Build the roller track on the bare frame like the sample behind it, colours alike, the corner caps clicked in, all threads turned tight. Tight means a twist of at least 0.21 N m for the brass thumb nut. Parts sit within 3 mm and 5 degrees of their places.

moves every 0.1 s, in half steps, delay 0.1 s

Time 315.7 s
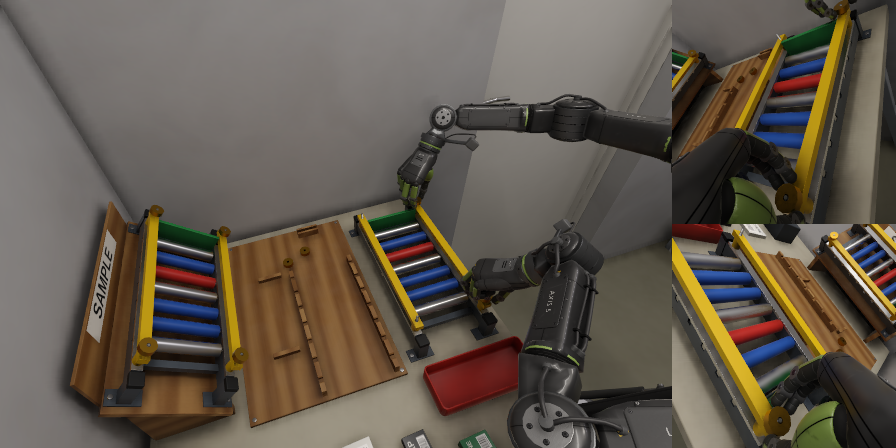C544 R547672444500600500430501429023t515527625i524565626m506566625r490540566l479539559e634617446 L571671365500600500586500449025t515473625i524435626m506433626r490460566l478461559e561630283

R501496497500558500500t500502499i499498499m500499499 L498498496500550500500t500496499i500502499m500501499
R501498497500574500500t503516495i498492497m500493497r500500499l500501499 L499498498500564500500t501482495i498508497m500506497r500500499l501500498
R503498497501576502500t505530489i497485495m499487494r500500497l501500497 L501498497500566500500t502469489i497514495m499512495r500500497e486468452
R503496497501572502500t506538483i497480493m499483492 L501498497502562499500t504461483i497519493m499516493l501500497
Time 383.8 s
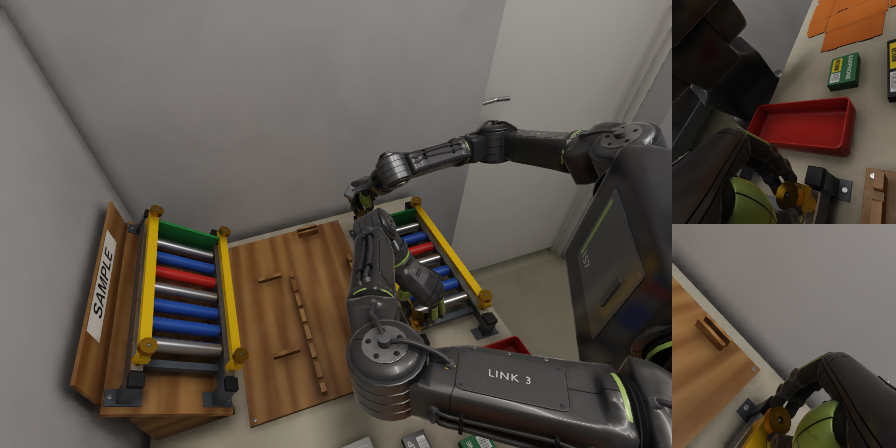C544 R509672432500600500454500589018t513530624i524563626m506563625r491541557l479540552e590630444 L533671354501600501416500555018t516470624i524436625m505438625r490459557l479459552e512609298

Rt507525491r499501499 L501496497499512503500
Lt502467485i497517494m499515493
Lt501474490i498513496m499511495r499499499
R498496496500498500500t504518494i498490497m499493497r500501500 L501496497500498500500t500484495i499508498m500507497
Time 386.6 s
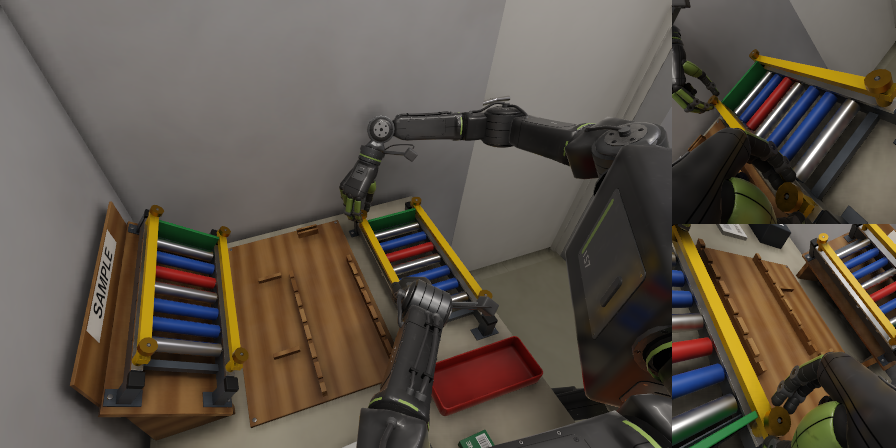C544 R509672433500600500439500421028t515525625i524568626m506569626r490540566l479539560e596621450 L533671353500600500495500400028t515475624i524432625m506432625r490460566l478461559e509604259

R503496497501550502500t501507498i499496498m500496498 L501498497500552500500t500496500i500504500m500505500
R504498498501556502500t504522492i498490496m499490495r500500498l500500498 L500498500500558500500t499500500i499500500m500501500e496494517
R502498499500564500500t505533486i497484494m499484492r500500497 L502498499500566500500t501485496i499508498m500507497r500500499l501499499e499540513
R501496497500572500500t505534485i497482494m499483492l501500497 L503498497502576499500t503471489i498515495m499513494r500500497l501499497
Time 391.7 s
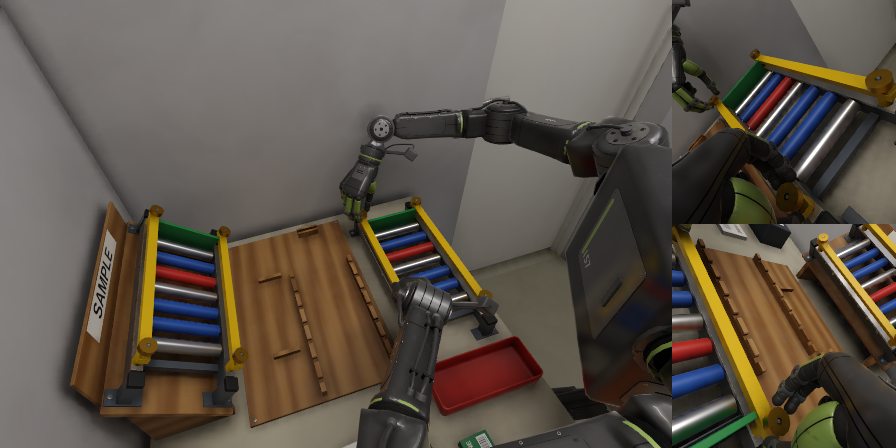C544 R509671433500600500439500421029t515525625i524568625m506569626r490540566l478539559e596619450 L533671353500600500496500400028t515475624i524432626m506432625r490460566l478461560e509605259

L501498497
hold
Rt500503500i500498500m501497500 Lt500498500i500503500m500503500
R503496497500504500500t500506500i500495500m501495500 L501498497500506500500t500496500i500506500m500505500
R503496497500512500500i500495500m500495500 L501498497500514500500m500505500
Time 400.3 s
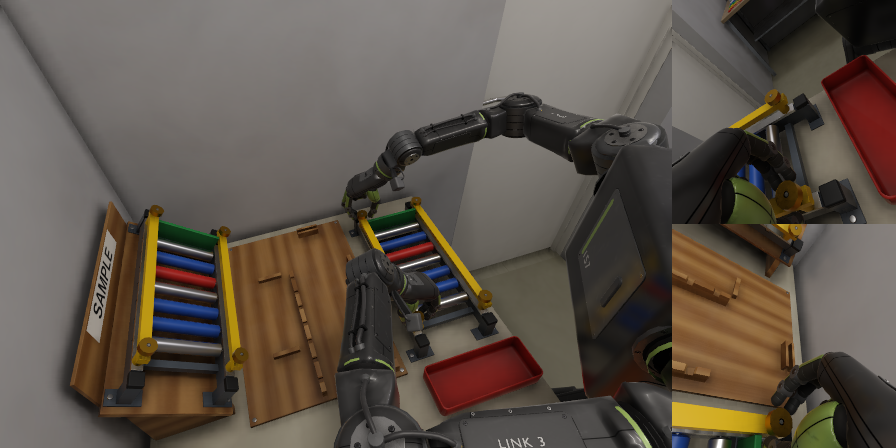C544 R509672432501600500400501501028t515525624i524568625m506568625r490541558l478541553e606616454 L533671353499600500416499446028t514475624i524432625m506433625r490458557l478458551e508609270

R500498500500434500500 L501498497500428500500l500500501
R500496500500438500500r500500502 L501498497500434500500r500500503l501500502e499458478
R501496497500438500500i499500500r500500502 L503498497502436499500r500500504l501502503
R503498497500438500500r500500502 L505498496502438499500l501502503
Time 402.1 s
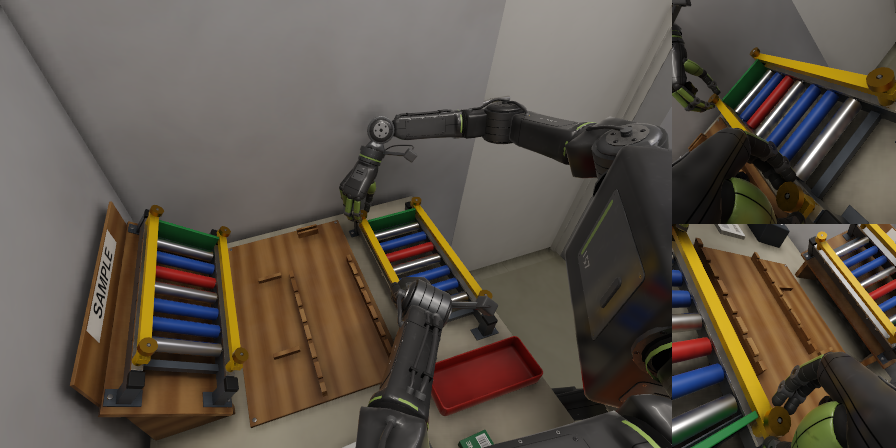C544 R509672433501600500438500421028t515525624i523568625m506568625r490540566l479539559e596619450 L533671354500600500496500400029t515475624i524432625m507431626r490460566l478461560e509604259

R503496497500518500500 L503496497502518499500
R503496497500534500500t500505500i500495500m500495500 L503498497500536500500t500496500i500505500m500506500e495456518
R503496497501548502500t501507499i500497499m500498499 L501500497498552501500t500499499i500501499m500502499
R503498497501554502500t503521493i499490497m500491496r500500498l500500498e532482512 L501498497498556501500t501485496i499507498m499508497r500500499l501500499e497492519
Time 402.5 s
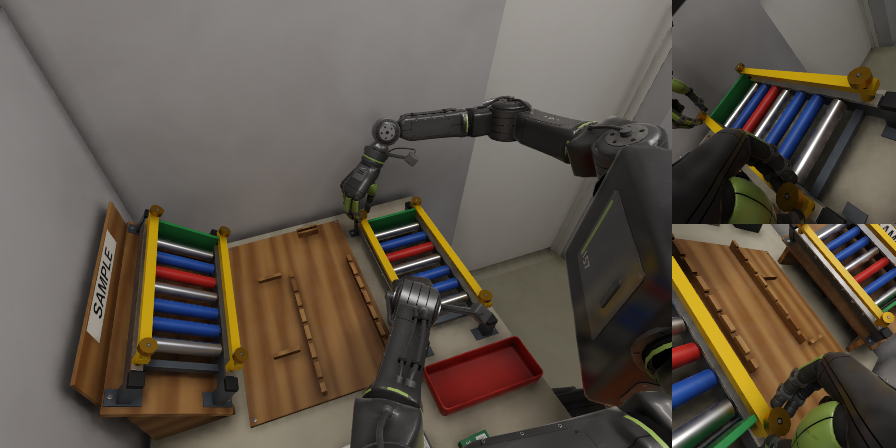C544 R509672432501600500424501435022t513527625i524564626m506564626r490540566l479539559e599618452 L533671354500600500476500403022t515472625i524435626m507436626r490460566l478461560e508600260

R503498497500560500500t505534486i498484494m499484493r500500497 L501498497500562500500t503471489i498514495m499514493r500500497l501500497e501550506
R502496495500568500500t506537483i497481493m499482491l501500497 L503498497502572499500t504461483i497520493m499519491e505584515
R502496495500572500500t507536483i496479492m499481491r500500497e514502503 L503498497502580499500m499518491r500500497l501500497
R502496495500576500500t508536483r500500497l501501498 L504496498502582499500r500500497l501500497
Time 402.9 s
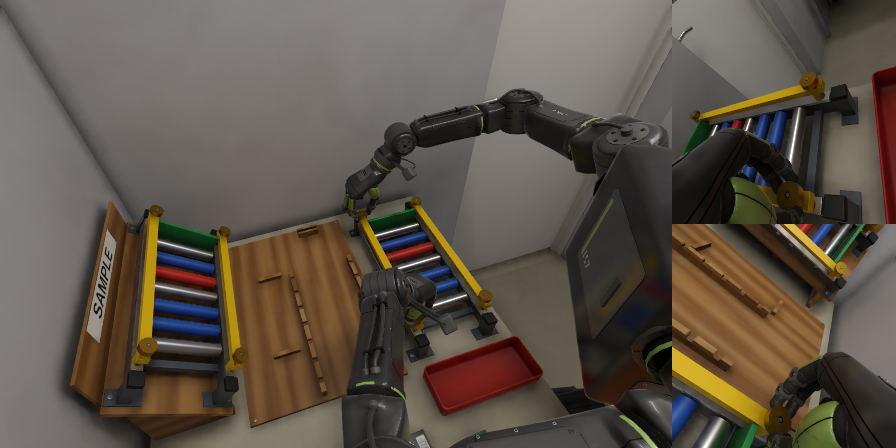C544 R509672433501600501403501477017t512531624i524563625m506563625r490540563l479540557e606615454 L533671354500600500433500426018t515470624i524436625m506437625r490460563l479461557e508606263

R500496496500578500500t508535484l500500498 L504496498500582500500t504464483i496520492
R500496496500582500500t507533485i497481493m499483492r500500497l500500498 L504496498501588502500t503466484i497519493m500516492r500500497l500500498
R499496494500590500500t507532486i497482493m499485493l500500498 L504498498501596502500t503468486i497518494m501515493r500499497l500500498
R499496494500598500500t506529488i498483494m500486494r500501497l500501498 L504496498500602500500t502469487i497517494m501514494l500500498e511496596
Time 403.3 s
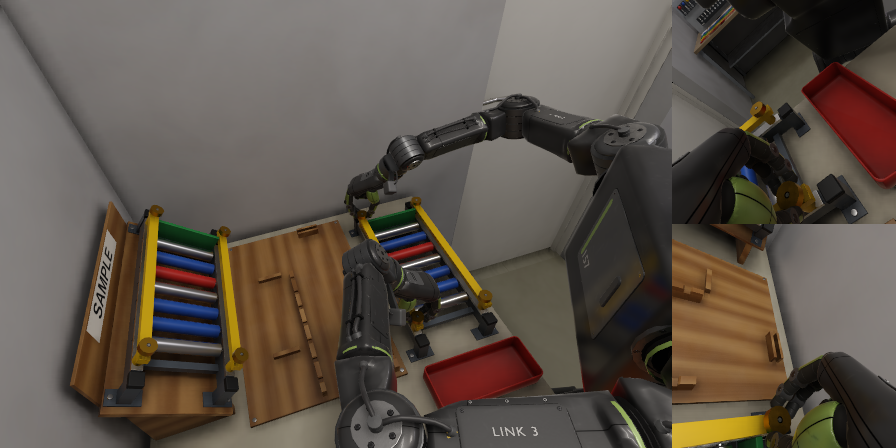C544 R509672433501600500407501536017t514530624i523563625m505562625r491540560l479540554e605617453 L533671354500600501402500482017t515469624i524436625m505438625r490460560l479461554e508612277

R500496496500600500500t506528489i498484494m500487494l500501498 L503496497500604500500t502471488i497516494m501513494r500499498l500499498e515482598
R500496496502592499500t505527490i498484495m500488495 L501498497501596502500t502473489i497515495m500512494r500499498e517474589
R498496495502578499500t505526490i497485495r499501499l500501499 L501496497499580503500t502475490i497514495l500499499
R498496496502558499500r499501499l500501499 L501496497499556503500t502476491i497513495m499511495r499499499l500499499
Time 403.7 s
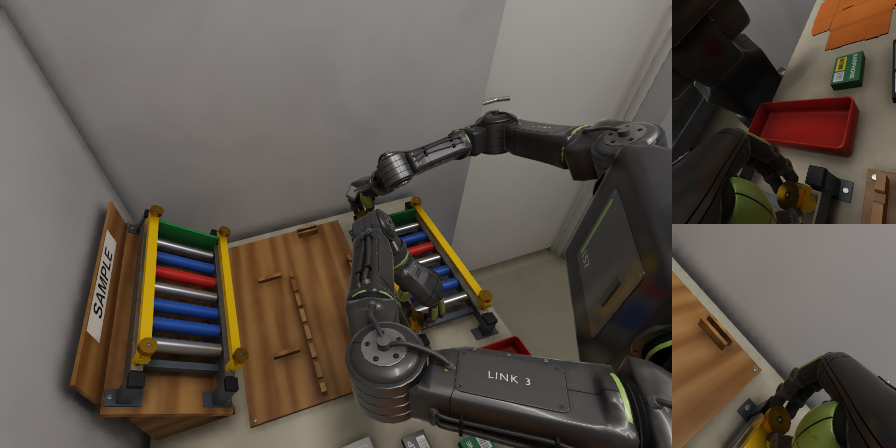C544 R509672433500600500452500588018t514530624i524563625m505562625r491541557l479541552e592624447 L533671354501600501415500553018t515470624i525436625m506437625r490459557l479460552e511609296

R500496496t506525491i498486495m500489495 L500496496501528502500t502476491r499499499
R500496496499508498500r500501499 Lt502475490i497514495l500499499
L501496497t503472489i497515495m500513494r500499499
Lt503471489i497516495
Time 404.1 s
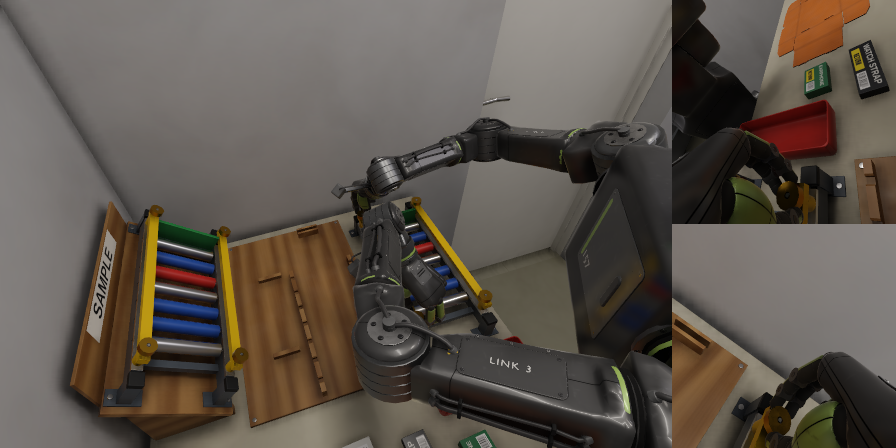C544 R509672432500600500470500595018t514530624i524563625m506562625r490542556l478542551e586626443 L533671354500600501426500568018t514470624i524436625m505438625r490458556l478458551e513608301

Lt503469487i497517494m500515493
Rt506526490i497485495m500488495
L501494497t503470488m501514494
hold
Rt506527490
Lt503472489i497516494m500514494
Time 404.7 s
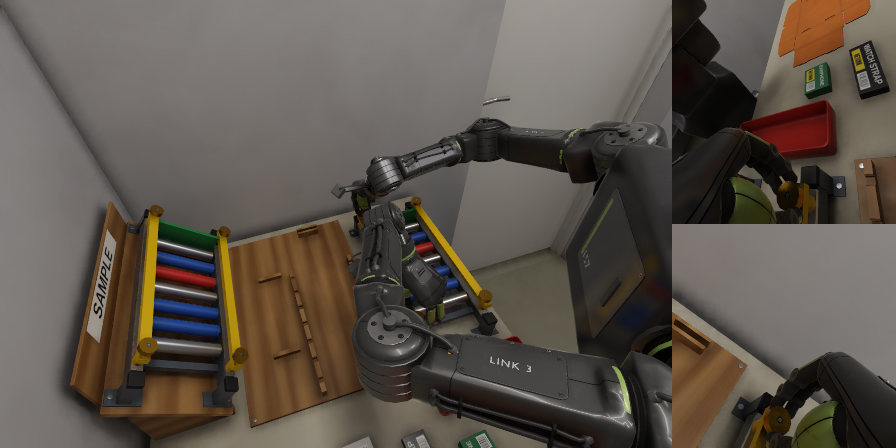C544 R509672432500600500470500595018t514530624i523564626m506562625r490542556l478542551e585626443 L533671354500600500426500568018t514470624i524436625m506437625r490457556l478458551e513608301

hold
Rt504522493i499487496m500490496 Lt502478492i498513496m499510495
R498496496500492500500t501509498i499495499m500496499 L499494498500492500500t501491498i499505499m500504499
R498496496500482500500t500499500i500501500m500501500 L498496496500482500500t500501500i500499500m500499500
R498498496499452498500t500497500i499503500m500503500 L500496496501450502500t500503500i500497500m501497500e489502470
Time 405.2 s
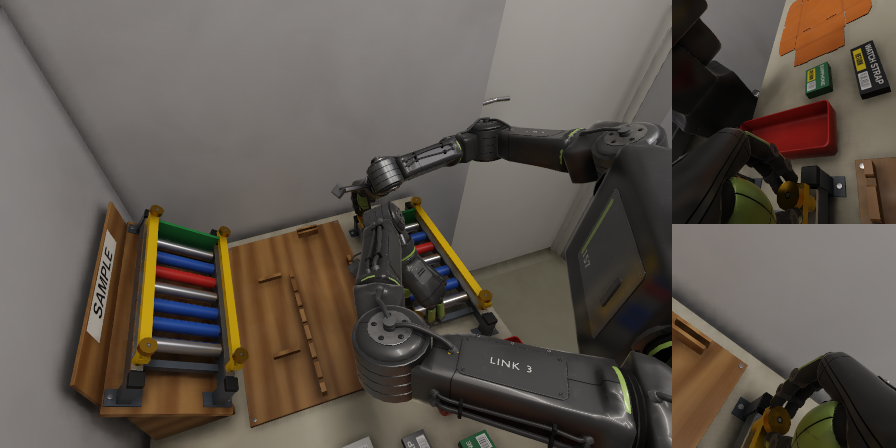C544 R509672433500600500468500595019t514529624i524564626m506562625r490542556l478542551e586626444 L533671354500600500425500566019t514470624i524436626m506437626r490457556l478458551e513608301

R500498496499420498500t500496500i500505500m500505500 L500496496501416502500t501505500i500495500m500496500
R503498497499406498500 L501498497500400500500e482510423
R504498498500404500500 L503500497501398497500i500499500
R504498498500402500500r500499502l500499502 L503498497502398499500m500499499r500502502l500501501e489502409
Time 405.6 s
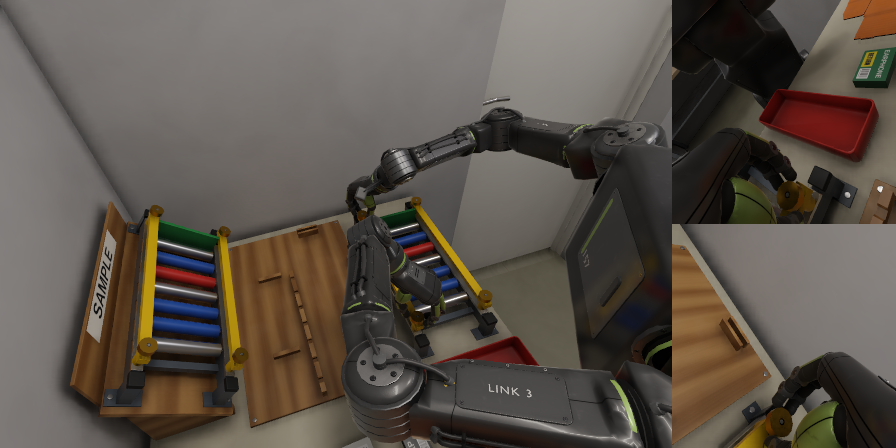C544 R509672432501600500432500573027t514525624i523568626m506567625r490542556l478542551e597622450 L533670354499600500404499527027t514474624i524431626m506433626r490457556l478458551e510609289

R504498498500402500500t501500500i500499500r500499504l501498503e539462520 L501498497502398499500r500502506l501502505
R503496501498412501500r500497505l501498505 L501498497502406499500t500499500r500500505l500501504
R501494502498424501500t501501500r500499506l500499503 L502500495502416499500i499501500r500501503l500501503
R500496500498430501500l500500503 L503498497502424499500r500500502l501502503e501470452
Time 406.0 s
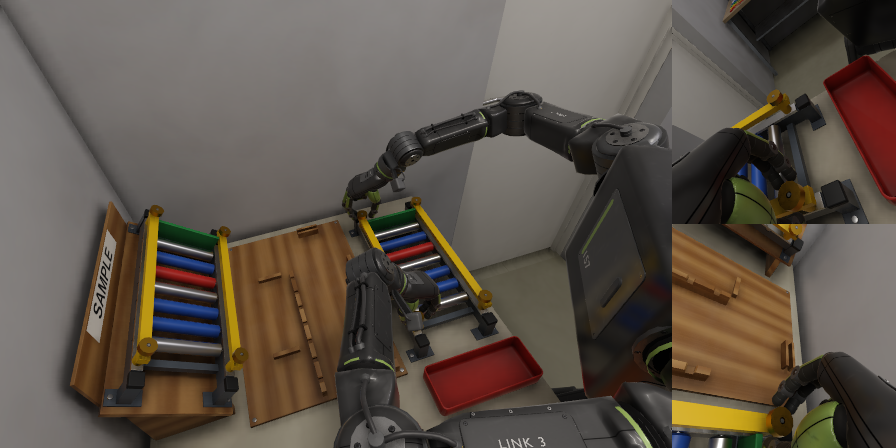C544 R509672432501600501400501509029t514524624i523569626m506568626r490541559l479540553e606615454 L533671354499600500412500453030t515475624i524431626m506431625r490459560l478460554e508609270

R500498500500434500500r500501503l500500503 L501498497500432500500r500500502e499454472
R500496500501438502500r500500502l500500502 L501500497500436500500r500500502l501501503
R501496497501440502500r500500502l500500502e484508494 L503500497499436498500r500500502e501480482
R503498497500438500500 L505498496501438497500r500500502e507524475
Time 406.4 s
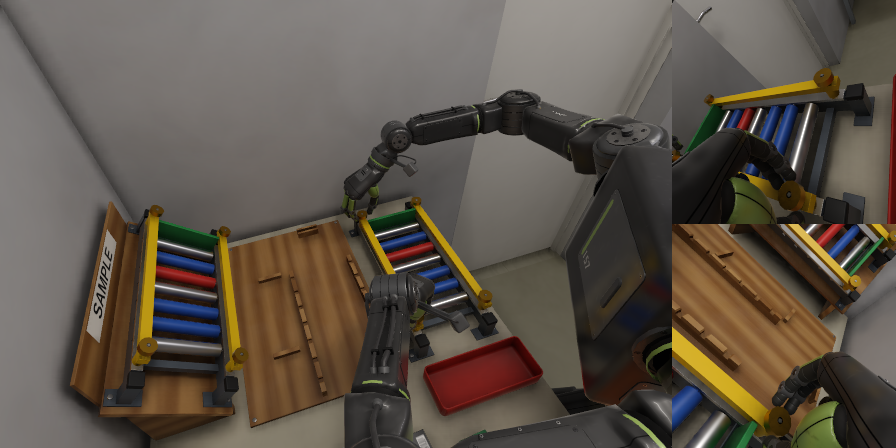C544 R509672433501600500409501458028t515525624i523568626m506568626r490541564l478540558e603615453 L532671354499600500450500413028t515474624i523432626m506431625r490459563l479462557e508601262

R501498497499440498500 L503498497502440499500r500500502l500499501
R498496496500460500500l501499501 L499496498501458502500
hold
R504496498
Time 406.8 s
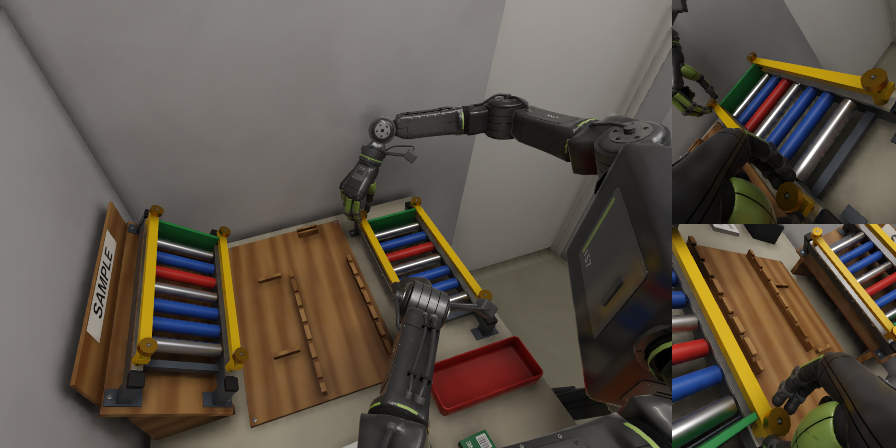C544 R509672432501600500437500422028t515525624i523568626m506568626r490540566l478539559e596616451 L533671353500600500495500400028t515474624i523432626m506431625r490459565l479461559e509606258

L504498498500500500500
Rt500505500i501493500m500495500 Lt500496500i500506499m500504500
R501498497500506500500 L501500497502506499500m500505500
R501498497500516500500t500505500i500493499m500495500 L501500497502518499500t500496500i500506500
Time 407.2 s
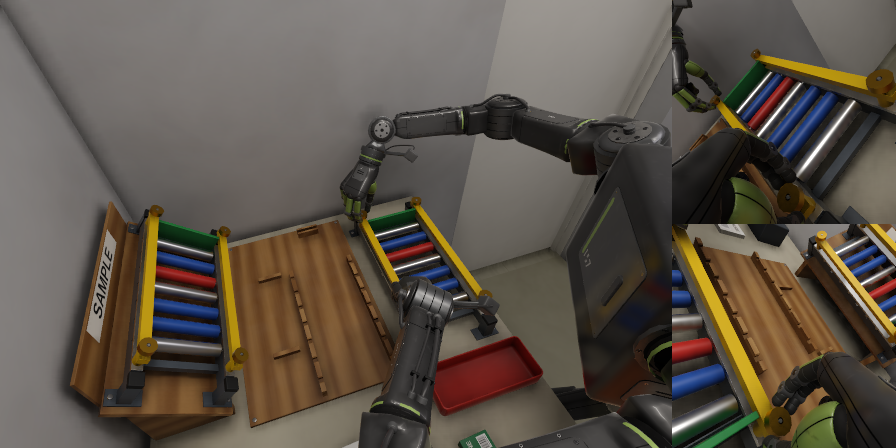C544 R509672432501600500438500422026t515526624i523567626m506567626r490540566l479539560e596616451 L533671353499600500496500400027t515474624i523433626m506432625r490459565l479461559e509606258

R504498498500534500500t500506499m500497499 L501500497500536500500t500501500i500499500m500505500e494464516
R504498498500550500500t502521493i498489496m500491495r500500498l500501498 L502500499498552501500t500494499i500503499m500503499
R502498499501558502500t505533486i497484494m500484492r500500497l500500497 L500500500498560501500t501479493i499510496m500509496r500500498l500500498e495494519
R502496499501562502500t505534485i497482493m499483492l501500497 L500498500500566500500t503466486i498517494m499514493r500500497l501500497e500538515
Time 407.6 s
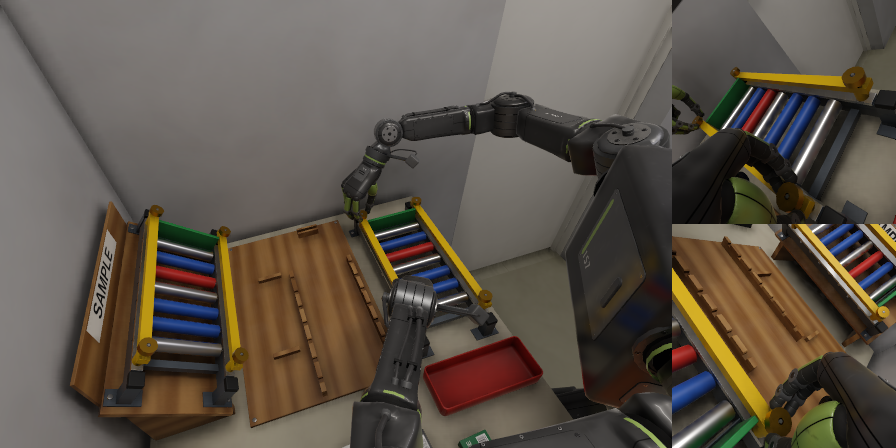C544 R509672432501600500424501435020t514528625i524563626m506565626r490540566l479539560e601616453 L533671353500600500476500403023t515473625i524435626m506436626r490459565l479461559e508600261

R501496497500568500500t505534485i496481493m499482492r500500497l501500497 L503498497502572499500t503471489i498515495m499511495e502558521
R501496497500572500500i496480492m499481491r500500497e512504502 L504496498502576499500i497516495r500500497l501499497
R501496497500574500500t505533486i496481493m500482492l500500498 L504496498500580500500t503475491i497515495m500510496r500500497
R502496499500576500500t504531487i497482494m500484493r500500497l500500498 L504496498500582500500l500500498
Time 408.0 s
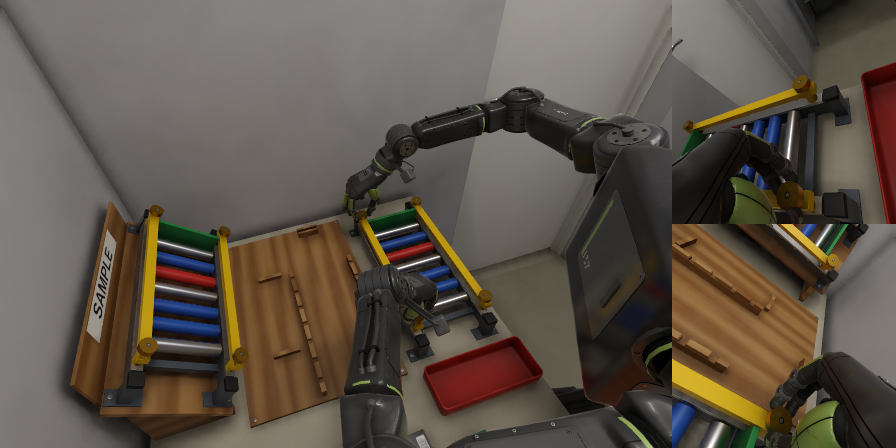C544 R509672432501600500402501478018t515531624i524562626m506564625r490540562l479539556e606614454 L533671354500600500432500427018t515470624i525436625m506438624r490459563l479461557e508609266

R502496499500582500500t504528488i498484494l500500498 L504496498500586500500t503474490r500500497l500500498
R501498497500590500500t504526490i498485494m499486494r500501497l500501498 L504496498501596502500t503473489i498516494m500511495l500500498e506500589
R501496497500596500500t503524491i497486495m499487495l500501498 L503496497501602502500
R501496497500598500500t503523492i497487496 L501496497500602500500t503470488i497517494m499512495r500499498l500499498e516488591
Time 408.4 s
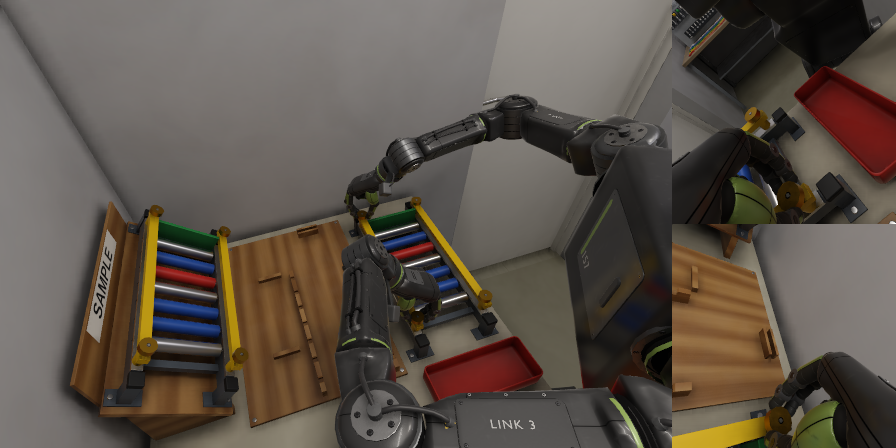C544 R509672432501600500411501545018t515530624i525562626m506564625r491540559l479540553e602618452 L533671354500600500400500492018t515470624i524436625m506438624r490459559l479460553e509611282

R501496497502592499500t503522492i497487496m500488495r499501498l500501499 L501496497500596500500t504467485i496519493m499514494e517474584
R501496497502580499500 L501496497501582502500t504465484m499514493
R503496497502556499500r499501499l500501499 L501496497501556502500t504466485r499499499l500499499
R503496497502526499500 L501496497501526502500t504467486m500513494
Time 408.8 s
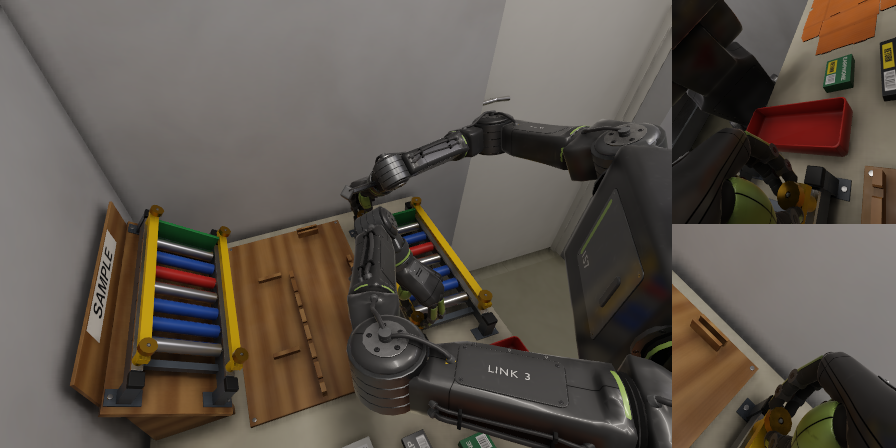C544 R509672432500600500459500591018t515530624i524562626m506564625r490541556l478541551e588624445 L533671354501600501419500558018t515469624i523436625m506438625r490459557l478459551e512608299

Rt504523492r500502499 Lt503470488i498519493m500512495r500499499
Lt501478492i498515495m500508497r500499499
R503496497500500500500 Lt501480493i498514495m500507497
Lt501481494i497513496
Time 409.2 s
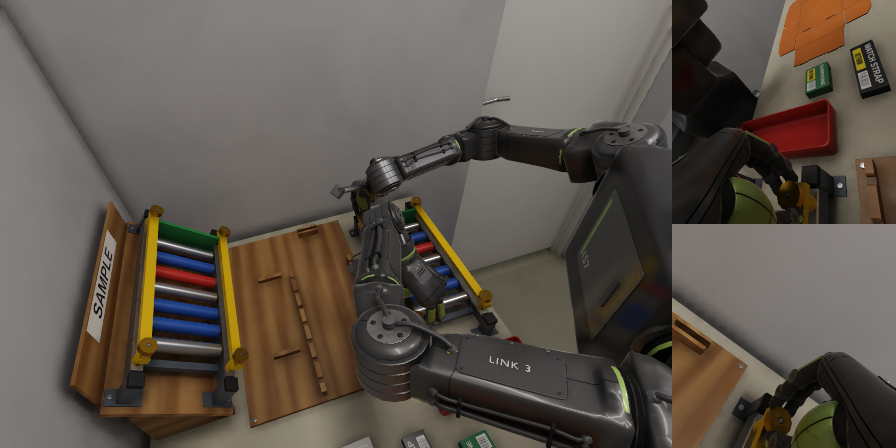C544 R509672432500600501470500595018t516530624i524562626m506564625r490543556l478542551e585625444 L533671354500600501426500567018t515470624i524436625m506438625r490458556l478458551e513608301

hold
R501496497500496500500t501513496i498492497m500493497 L501496497500498500500t501489497i499507498m500504498
R501496497500490500500t500501500i500499500m500499500 L498496496500490500500t500499500i500501500m500501500
R502496499500468500500t500498500i500502500m500502500 L500498496501468502500t500502500i500498500m500498500
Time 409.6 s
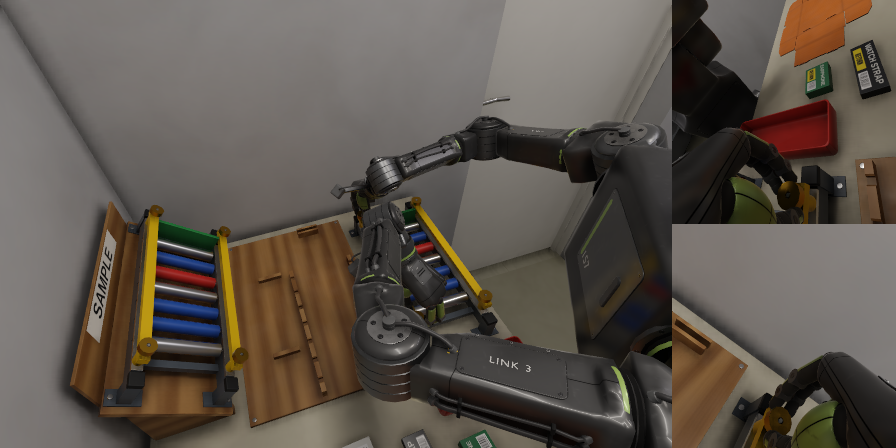C544 R509672432500600501469500595018t516530624i524562626m506564625r490543556l478542551e585625444 L533671354500600500426500567019t515470624i524435626m506437625r490457556l478458551e513608301

R501498497500436500500t500497500i500504500m500504500 L500498496501432502500t500504500i500496500m500497500e485504450
R504498498500412500500t500496500i500505500m500505500 L500498496500406500500i500496500m500497500
R504498498500404500500m500503500e570466535 L500498496499396498500e481506417
R504498498500402500500i500503500m500501500 L501500497500396500500i500500499
